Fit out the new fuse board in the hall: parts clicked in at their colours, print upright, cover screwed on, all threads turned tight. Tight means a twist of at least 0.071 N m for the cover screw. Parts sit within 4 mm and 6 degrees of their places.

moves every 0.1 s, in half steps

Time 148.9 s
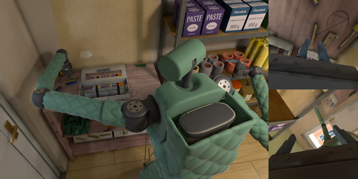C545 R649717516401495513490592463110e708769393 L356766556500600499463500593027e367697431

L500562497
L500550497503500500493
L500528497
L501512496500500500473
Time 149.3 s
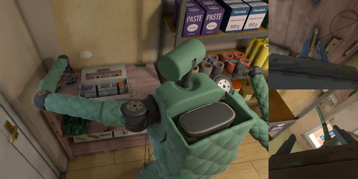C545 R649717516401495513490592463110e708769393 L355778556500600500463500593020e368701431

L501500499
hold
hold
L501496499
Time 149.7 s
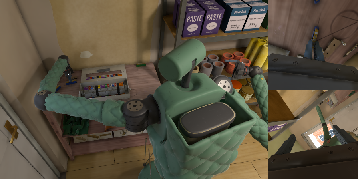C545 R649717516401495513490592463110e708769393 L355778556500600500463500593007e368702432

L501482499e501490504
L501462499e500482506
L501426499e499472501
L506402497e499470501
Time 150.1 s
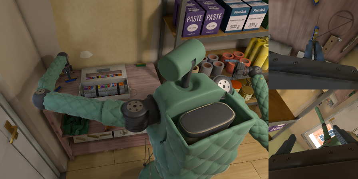C545 R649717516401495513490592463110e708769393 L355768556500600500463500593007e367698431

Re504498507 L517402495500502500500e499468496
L537430486500504500500
L567460477500510500500
L595480468500514500500
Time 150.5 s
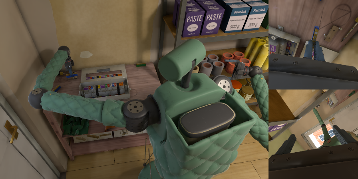C545 R649717516401495513490592463110e708769393 L365756553500600500468500595007e366693427

L615494460500516500500
L623496457499518499500e496500482
L619496459499518499500e497496489
L612498463499516499500e499498493
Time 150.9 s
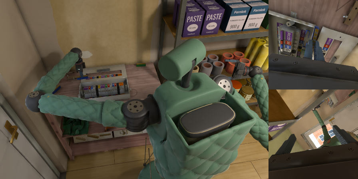C545 R649717516401495513490592463110e708769393 L390756544499600500480500598007e365692421

L585500473499512499500e500504500
L555498482500508497500e500500500
L527500490
hold
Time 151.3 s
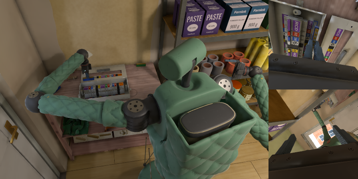C545 R649717516401495513490592463110e708768393 L400756541500600500485500599007e364692420

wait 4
L500496497
hold
hold
hold
L501514499507500501500
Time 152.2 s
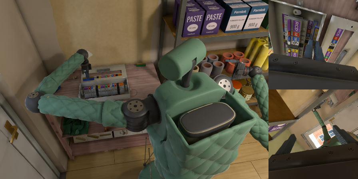C545 R649717516401495513490592463110e708768393 L400756541500600500485500599007e364692420

L501532499514500500500
L500552494517500500500
L500562494518500499500
L501566496516500499500
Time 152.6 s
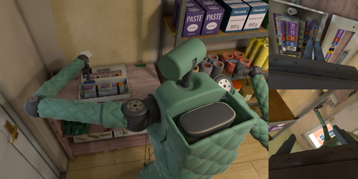C545 R649717516401495513490592463110e708768393 L400766541500599511485490598007e364697415

L500556497e500516494
L500540497e501510504
L500522497
L497508494
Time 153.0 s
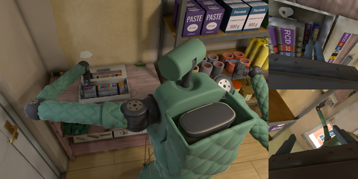C545 R649717516401495513490592463110e708768393 L400776541501599514485486598007e364700414

L494500491
L496500493492500500500
L499500499484500501500
L499502501480500503500
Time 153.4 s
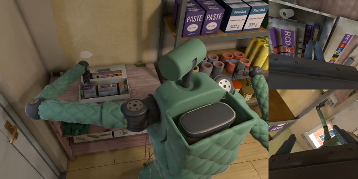C545 R649717516401495513490592463110e708768393 L399776540501600509485491598007e364700416

L500504503482500504500
L500510500489500503500
L499516499
L500520497
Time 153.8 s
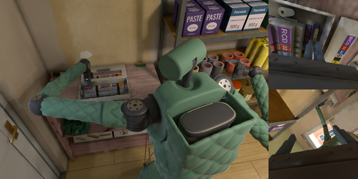C545 R649717516401495513490592463110e708768393 L399777541500600501485499599007e365700421

L500526497
L500526497
hold
hold
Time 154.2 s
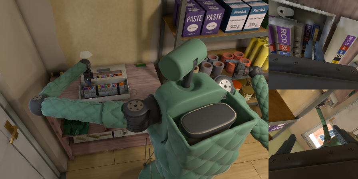C545 R649717516401495513490592463110e708768393 L399777541500600501485499599007e365700422

hold
L499512496
L499502496499500501510
L500500497499500501509
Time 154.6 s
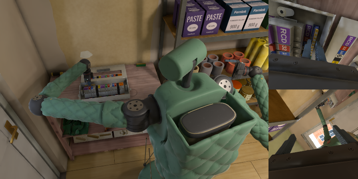C545 R649717516401495513490592463110e708769393 L399778541499600500485500599017e365701422

hold
hold
L503490494
L501476496
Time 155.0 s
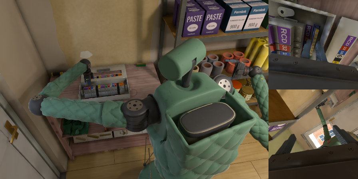C545 R649716516401495513490592463110e708768393 L400777541499600500485500599016e365700422

L501460499e500482506
L504434501e499474501
L511418506500500500511e500470508
L535434519
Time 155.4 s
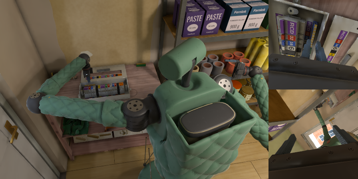C545 R649717516401495513490592463110e708768393 L401763542499600500485499599016e365695421

L565460535499502499500
L593482552
L610494563500502500500e532504604
L620498568500502500500e537502609
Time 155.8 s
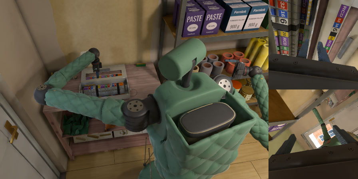C545 R649717516401495513490592463110e708768393 L421761554499600500486500599027e369695436

L618496566e543502609
L620498565500502500500e550510611
L615498563e553508605
L618498566501502499500e560506607
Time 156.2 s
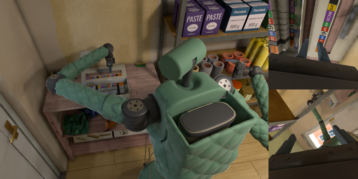C545 R649717516401495513490592463110e708768393 L446760568499600499487501599027e378695458

L614498565501502499500e564510602
L615496566e573506605
L617498565500502500500e578508603
L617498565e585508601
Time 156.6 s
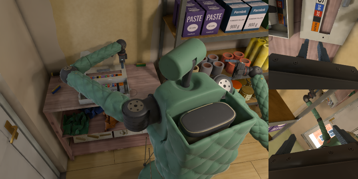C545 R649717516401495513490592463110e708769393 L471760582500600499489501599027e392696479

L618496566501502499500e591506598
L613498563501502499500e591510587
L613496563e597510584
L610496560500502500500e600506579
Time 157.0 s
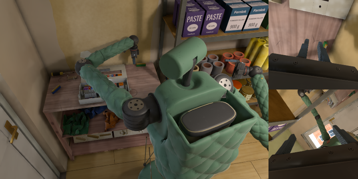C545 R649717516401495513490592463110e707768392 L495760597500600499490501599027e411697498

L603498556e601504574
L576494543503502500500
L548496526503502500500
L518498510
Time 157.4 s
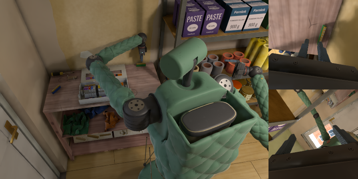C545 R649717516401495513490592463110e708768393 L509761605500600499491501600027e426697509

hold
hold
L500496497
L501498501503500500500
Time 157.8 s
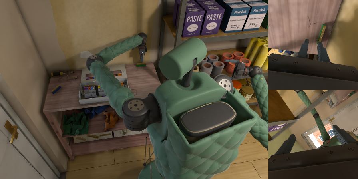C545 R649717516401495513490592463110e708768392 L509760605500600499491501600027e427697509

L497502520517500500500
L493512538533500502500
L491538540542502503500
L494562528540502503500e489536489
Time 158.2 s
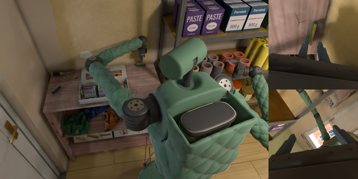C545 R649717516401495513490592463110e708768392 L509766612498598522492478597027e425700508

L494570514527500502500e496538493
L499560504511500500493e507532501
L501538499
L500518497500500500473
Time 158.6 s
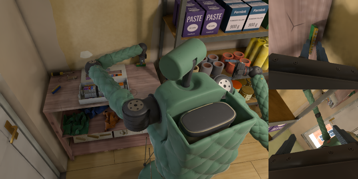C545 R649717516401495513490592463110e708769393 L508778614498596529492471595010e424706506

L500502497
L499502496
hold
L499500499
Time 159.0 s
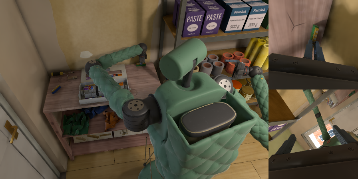C545 R649717516401495513490592463110e708769393 L508777613498596529492471595007e424706506

L499482499
L499458499
L497418497e500464503
L494394491e497450503
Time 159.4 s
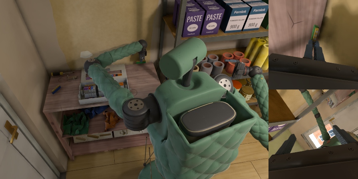C545 R649717516401495513490592463110e708768392 L508766614498596529492471595007e423702506

L478402477e480454491
L454440459e455470471
L421468437500498500500e430488448
L398486418500496500500e410498426
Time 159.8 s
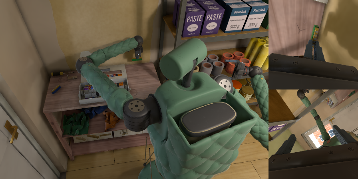C545 R649717516401495513490592463110e708769393 L499756606497596529491470595007e412694499

L388494408e405498414
Re506504509 L385500403e406500404
L389498404499498499500e413504400
Re501490507 L386494404500496500500e415494393
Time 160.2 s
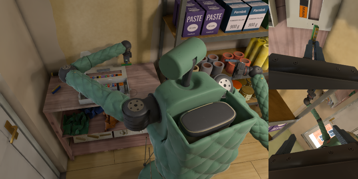C545 R649716516401495513490592463110e708768392 L473755585497595530489470595007e391693478

L386502404499496501500e422500389
L385500403499496501500e426504382
L383492404e432498376
L386498404499498499500e442494378
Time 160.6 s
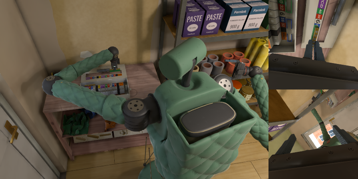C545 R649717516401495513490592463110e707768393 L449755565496595530487470595007e375693453

L391496408499496499500
L398496416
L423498436
L447498457
